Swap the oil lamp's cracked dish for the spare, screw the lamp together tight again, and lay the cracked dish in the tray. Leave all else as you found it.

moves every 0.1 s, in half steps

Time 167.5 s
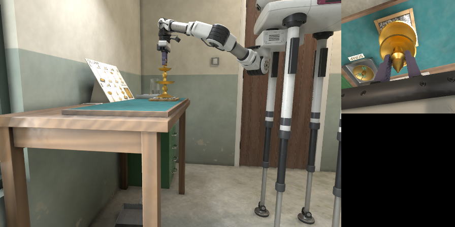C507 R491468556500600500469500405030e557438501

R500500500499572502500
R500500500500532500500
hold
R500500500497502501500
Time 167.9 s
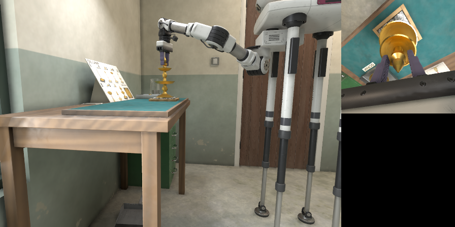C507 R491468556500600500448500415040e556440501

hold
R500500500500500500500
hold
hold
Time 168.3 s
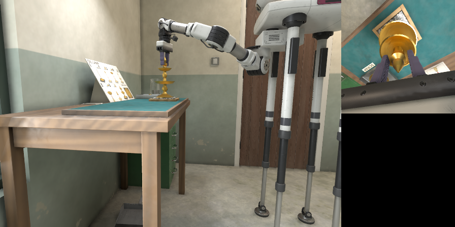C507 R491468556500600500448500415040e556440501

hold
R500500500500454500500
R500500500500408500500
R500500500500388500500
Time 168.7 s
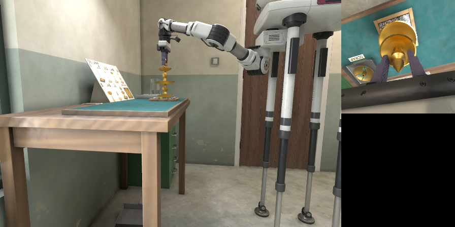C507 R491468556500600500487500401040e557438502

R500500500502388501500
R500500500502388501500
R502500501503388499500e512472502
R500500500501386498500
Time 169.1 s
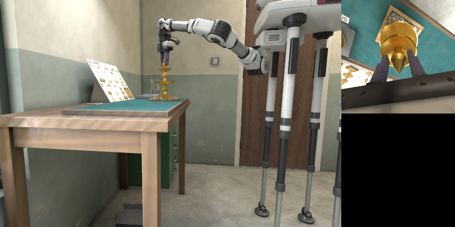C507 R491468556500600500564500423040e559434502

R500498500500386500500
R500500500502388501500
R500500500502388501500
R501500498502386501500e503494499
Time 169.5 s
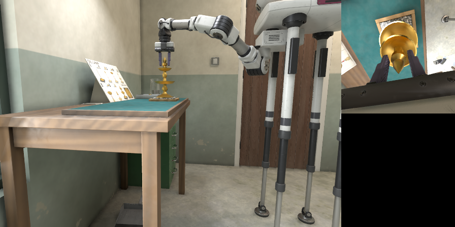C507 R491468556500600500600500494040e561428503

R500498500500386500500
R500500500500388500500e502496501
R499500502502388501500e497506498
R500502500502388501500
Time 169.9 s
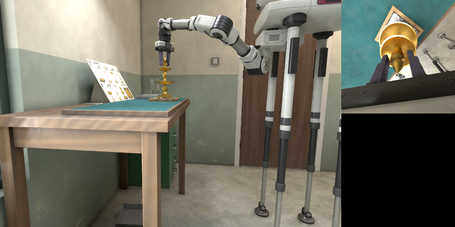C507 R491468556500600500579500562040e561428503

R499502497503386499500e497506498
R500498500500386500500
R500500500500388500500e498504499
R502498501500388500500e498506499
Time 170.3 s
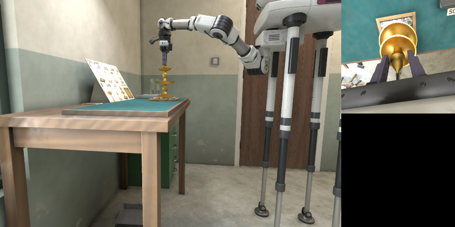C507 R491468556500600500509500600040e561428503

R500502500502386501500
R500500500502386501500e500500500
R500498500500388500500
R500500500500388500500e498504499
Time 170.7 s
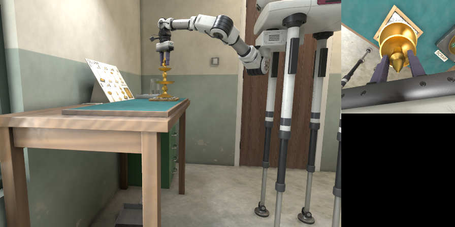C507 R491468556500600500426500567040e561428502

R499500502502388501500e497506498
R500502500502386501500
R500500500501386498500e500500500
R500498500500388500500
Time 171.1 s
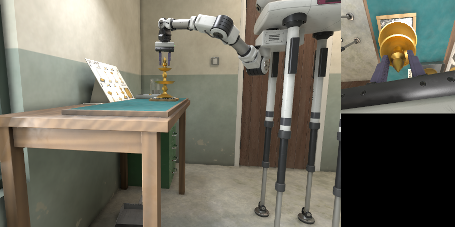C507 R491468556500600500400500491040e561428502

R498502499500396500500e503492502
R500500500500432500500
hold
hold
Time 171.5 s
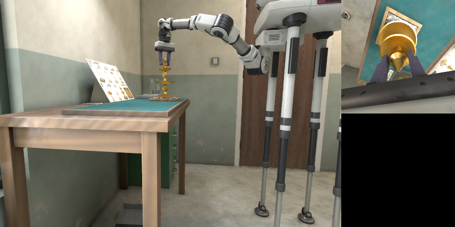C507 R491468556500600500412500452040e562427503

R500500500500500500481
hold
hold
hold
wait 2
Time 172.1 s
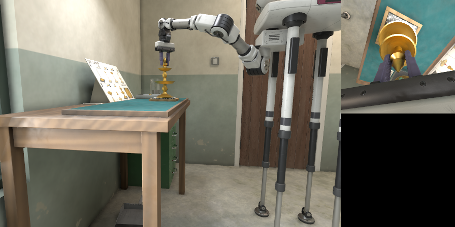C507 R491468556500600500412500452030e562426503

R500500500500508500500
R500500500500546500500
R500500500500586500500
R500500500500608500500
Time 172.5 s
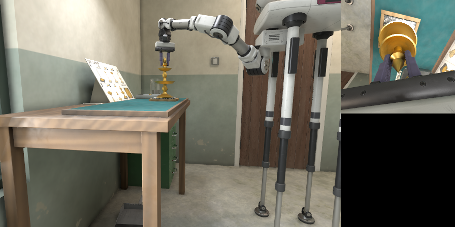C507 R491468556500600500404500473029e561429502

R498500499500612500500
R498500499500612500500
R498500499499612502500
R498500499499612502500
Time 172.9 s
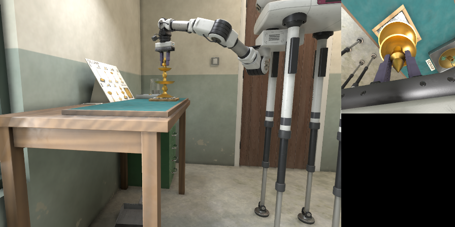C507 R491468556500600501414500551029e559433501

R498500499497612501500
R498500499497612501500
R497500501500612500500
R497500501500612500500e494510503
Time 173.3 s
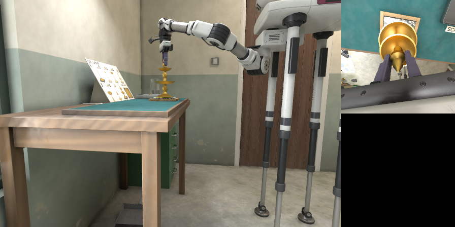C507 R492468556500600501488500599030e557438501

R497500501499612502500e498498503
R497500501499612502500
R497500501499614502500
R496500503499614502500e501492503
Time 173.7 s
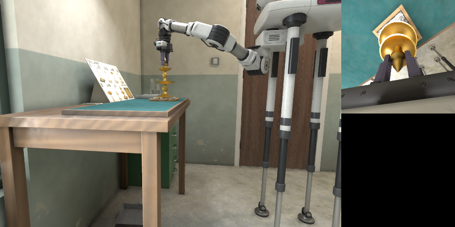C507 R492468556501600500556499583029e556439501

R496500503499612502500
R496500503499612502500
R498500503499612502500e499498502
R498500503499612502500e503488502
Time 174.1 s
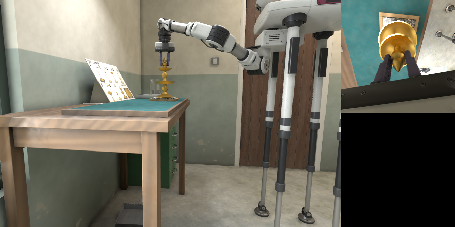C507 R491468556501600500600499506029e556438501

R498500503499612502500
R498500503499614502500e497506501
R500500504499614502500e505492498
R501500503500612500500
